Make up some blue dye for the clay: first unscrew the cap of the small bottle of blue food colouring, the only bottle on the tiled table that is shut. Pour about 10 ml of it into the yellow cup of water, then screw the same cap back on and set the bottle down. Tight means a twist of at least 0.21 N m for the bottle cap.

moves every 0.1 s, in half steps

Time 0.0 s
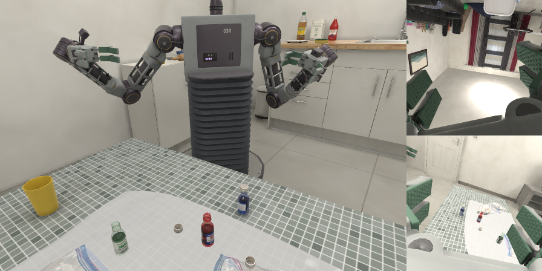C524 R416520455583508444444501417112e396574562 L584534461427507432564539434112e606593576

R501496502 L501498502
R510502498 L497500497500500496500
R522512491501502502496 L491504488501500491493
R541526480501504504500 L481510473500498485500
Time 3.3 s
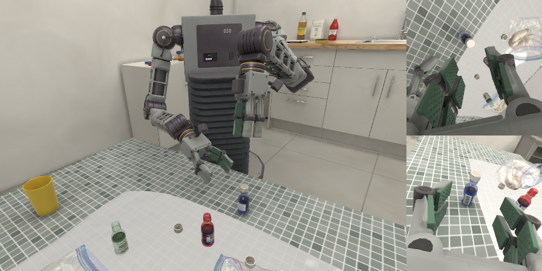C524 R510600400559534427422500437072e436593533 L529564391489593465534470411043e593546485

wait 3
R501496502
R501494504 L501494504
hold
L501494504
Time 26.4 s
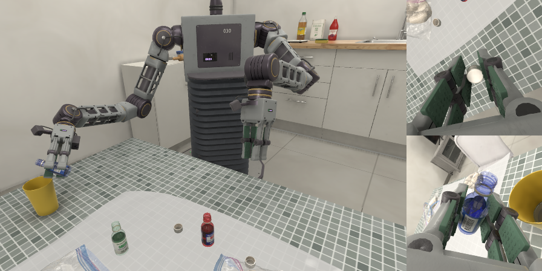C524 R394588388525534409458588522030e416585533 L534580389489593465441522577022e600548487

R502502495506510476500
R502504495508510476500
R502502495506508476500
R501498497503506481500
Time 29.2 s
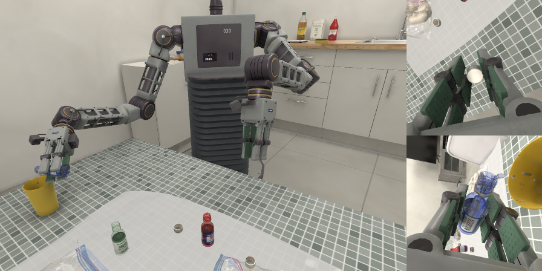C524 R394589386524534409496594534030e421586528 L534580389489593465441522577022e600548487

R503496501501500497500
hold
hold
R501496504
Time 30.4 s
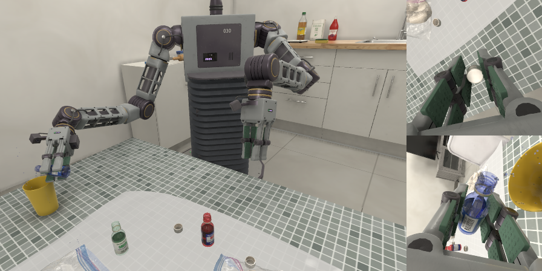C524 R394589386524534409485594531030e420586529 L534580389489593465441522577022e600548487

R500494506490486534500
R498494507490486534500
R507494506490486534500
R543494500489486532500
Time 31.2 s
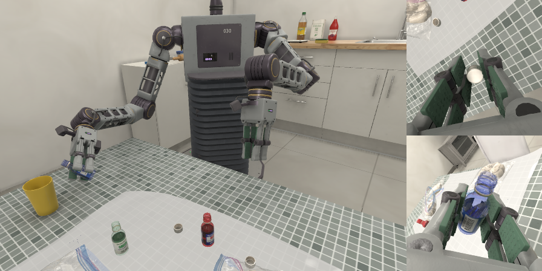C524 R416589385530531410439579507030e421588533 L535580388489593465441522577022e600548487

R603496494485482527500e519506499
R602496492485482527500e517506495
R602496492485482527500
R603498494485482527500
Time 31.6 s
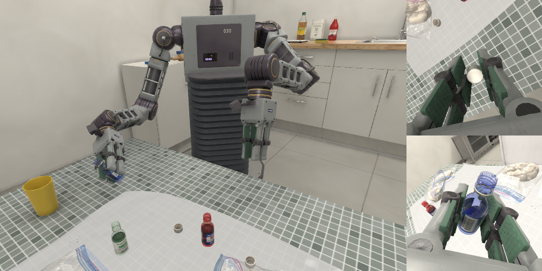C524 R438589383535528411424564490030e424590534 L534580389489593465441522577022e600548487

R601498495483484528500
R601502495482484526500
R600508493482484526500
R600512493482484526500
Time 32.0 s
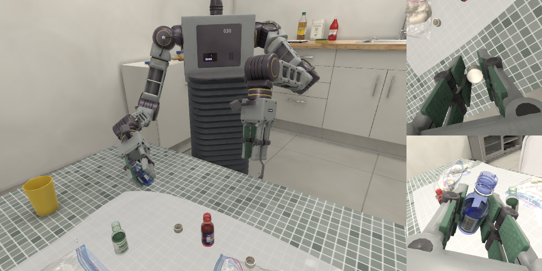C524 R459591382541524412415545473030e428590532 L534580389489593465441522577022e600548487

R600514493481484529500
R600516493480486527500
R600516493480486527500
R599518496480486527500
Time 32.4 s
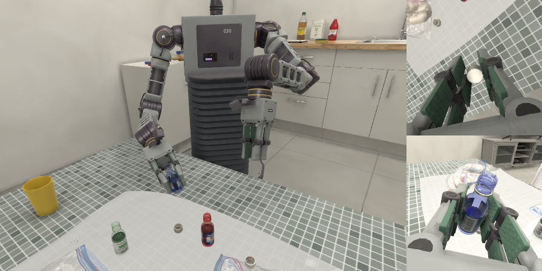C524 R481595380546520413412522459030e432590528 L534580388489593465441522577022e600548487

R597518494480486527500
R598520494480486527500
R598518494480486525500 L499498503
R599518496480486525500 L492498497
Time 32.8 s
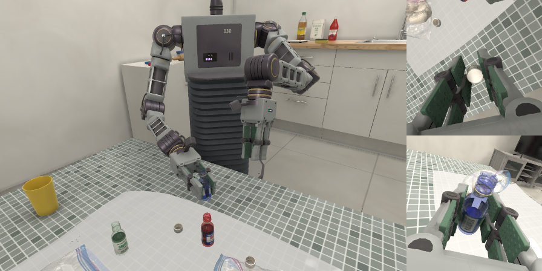C524 R502600378551516415414498448030e436589521 L534580388489593465441522577022e600548487

R597518494478488526500 L480500488
R594518493478488526500 L471504481
R586516494481490523500 L470512477
R567510495486492518500 L475520480
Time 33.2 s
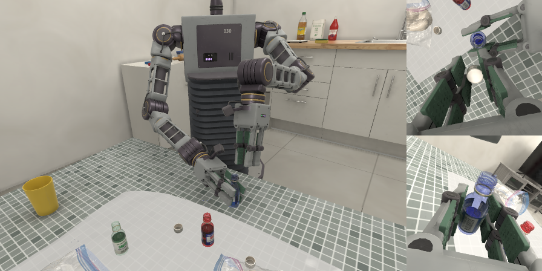C524 R522604376555512417421475444030e441586512 L528583384489593465441522577022e593546485

R547506499490494513500 L483524483
R522500500 L491522488
R508498503 L495514493
L499506498
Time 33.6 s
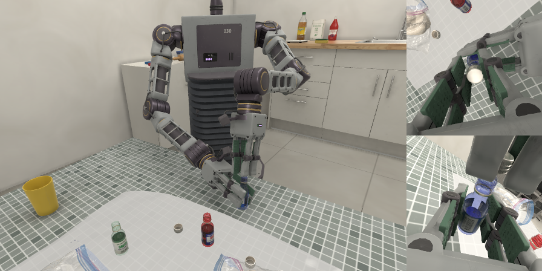C524 R526605376556512418423470443030e443585509 L527588381489593465441522577022e589546484

L501500502
R501496502
hold
hold
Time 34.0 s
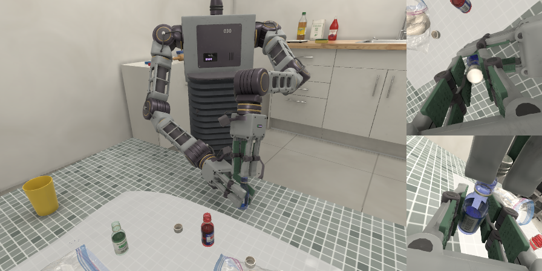C524 R526605376556512418423470443030e443585509 L526588381489593464441522577022e589546484

hold
hold
hold
hold
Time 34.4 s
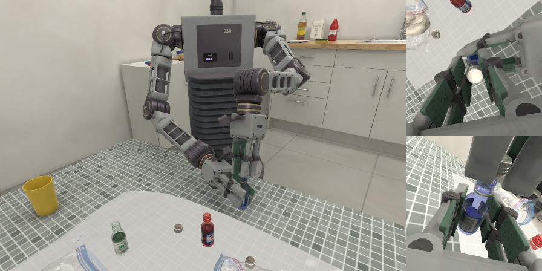C524 R526605376556512418423470443030e443585509 L527588381489593465441522577022e589546484

hold
hold
hold
hold
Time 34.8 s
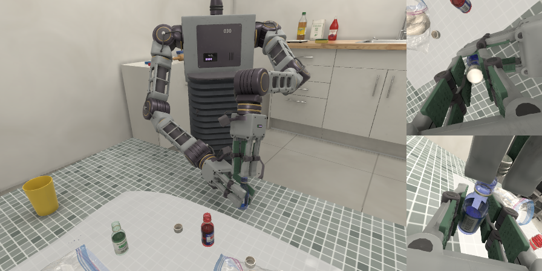C524 R526605376556512418423470443030e443585509 L527588381489593465441522577022e589546484

hold
hold
hold
hold
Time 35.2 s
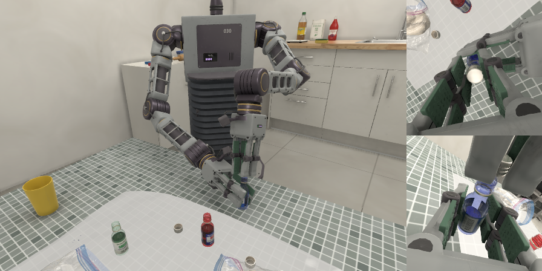C524 R526605376556512418423470443030e443585509 L527588381489593465441522577022e589546484

hold
hold
hold
hold
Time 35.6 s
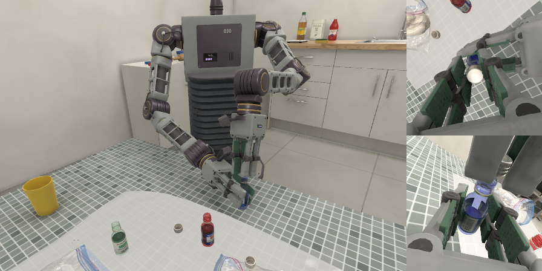C524 R526605376556512418423470443030e443585509 L527588381489593465441522577022e589546484

hold
hold
L500504500
L501510497
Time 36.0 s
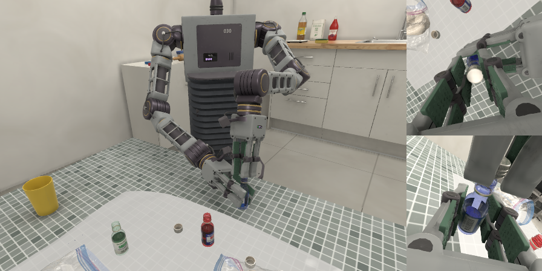C524 R526605376556512418423470443030e443585509 L526589381489593465441522577022e589546484

L499514496
L499512498499504498500
R501496502498500501500 L500506500496522491500
L501500502493542483500
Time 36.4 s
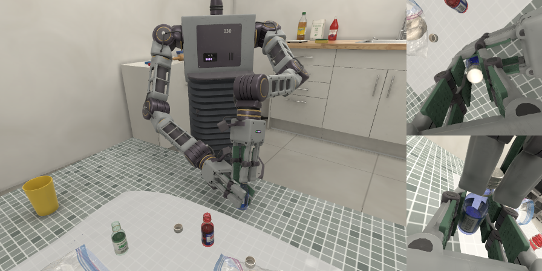C524 R526606376556512418423470443030e443585509 L526591380489593464451526583022e588546484

L501498502493562477500
L499498503491574471500e507476491
L501498504490578469500
L501498504490580469500
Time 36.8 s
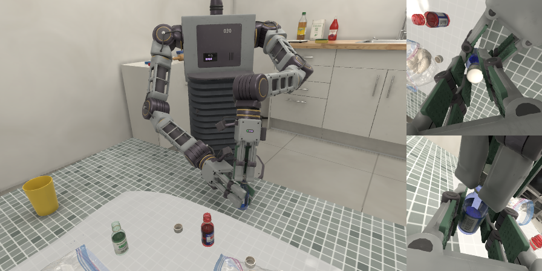C524 R526605376556512418423470443030e443584509 L526592380489593465506536593022e591542483

L501498504490580469500
L501498502490580469500
L503498501490580469500
L503498501490580469500
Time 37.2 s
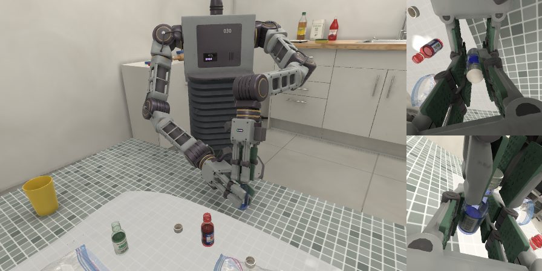C524 R526605376556512418423470443030e443584509 L526592381489593465564534569022e593539482

L503498501490580469500
L503498501490580469500
L503498501490580469500
L503496501490580469500
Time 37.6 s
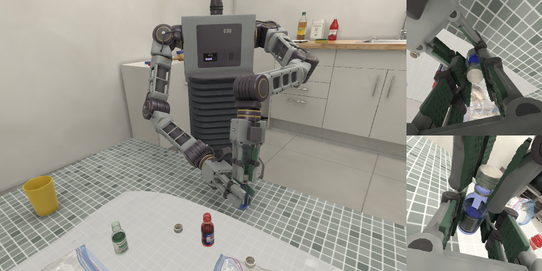C524 R526605376556512418423470443030e443584509 L527592381489593465597518517022e594536481

L503496501490580469500
L502496499491578471500
L502496499491578471500
L502496499491578471500
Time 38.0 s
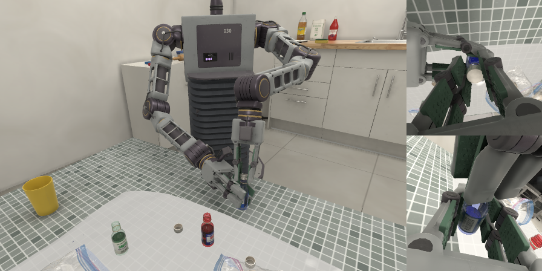C524 R526605376556512418423470443030e443584509 L527592381489593465591495460022e596533480

L502496499489576472500
L502496499489576472500
L501496497490578469500
L501496497490578469500
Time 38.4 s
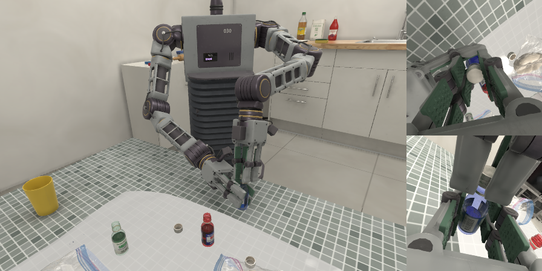C524 R526606376556512418423470443030e443584509 L528592381489593465552475418022e597530480

L499494498491576471500
L499494498491576471500
L499496498491576471500
L499496498490578469500
